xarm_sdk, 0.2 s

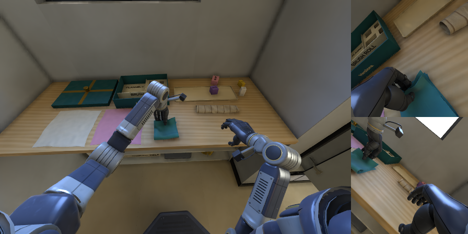R 438 -257 918, 37 7 -93, 91 19 37, 59, tips 15 10 124, 21 84 126, 4 84 125, -13 85 121, -27 87 109. L 566 27 868, -34 -2 -94, -94 -5 35, 0, tips 16 -43 122, 21 -58 125, 4 -58 125, -13 -54 122, -28 -56 109. Base. Camera 112 -5 1415, 67 -4 -74, -5 -100 0
right.set_servo_cartesian([438.4, -256.7, 917.9, 158.1, 0.2, 101.8])
right.set_gripper_position(527)
right.move_thumb(14.6, 9.8, 124.4)
right.move_index(21.1, 84.4, 125.8)
right.move_middle(3.7, 84.2, 125.3)
right.move_ring(-12.5, 84.7, 121.3)
right.move_little(-27.4, 86.8, 108.9)
left.set_servo_cartesian([566.5, 27.3, 867.5, 159.8, 0.0, -87.1])
left.set_gripper_position(0)
left.move_thumb(16.1, -43.3, 121.8)
left.move_index(21.4, -57.6, 124.7)
left.move_middle(3.9, -57.7, 124.5)
left.move_ring(-13.0, -54.2, 121.8)
left.move_little(-27.8, -56.2, 109.1)
base.move(0.0, 0.0, 0.0)

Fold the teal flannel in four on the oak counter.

right.set_servo_cartesian([438.3, -256.5, 917.8, 158.1, 0.2, 101.8])
right.set_gripper_position(529)
right.move_thumb(14.7, 9.6, 124.4)
right.move_index(21.1, 84.0, 125.8)
right.move_middle(3.7, 83.8, 125.3)
right.move_ring(-12.5, 84.4, 121.3)
right.move_little(-27.1, 86.1, 108.9)
left.set_servo_cartesian([569.4, 27.0, 869.4, 159.8, 0.0, -87.1])
left.set_gripper_position(291)
left.move_thumb(15.1, -20.2, 124.8)
left.move_index(20.9, -74.3, 125.7)
left.move_middle(3.9, -74.1, 125.5)
left.move_ring(-12.5, -73.2, 121.8)
left.move_little(-28.3, -74.7, 109.7)
